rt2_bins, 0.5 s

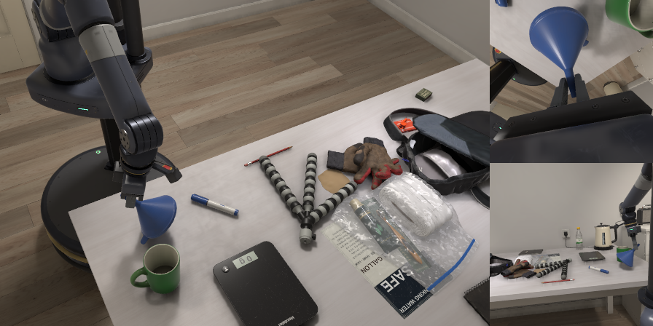R 448 358 133, 3 -21 -98, 95 31 -3, 17. Camera 1011 715 964, -67 -11 -74, -24 97 7

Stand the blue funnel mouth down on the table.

0 125 111 129 62 101 125 230
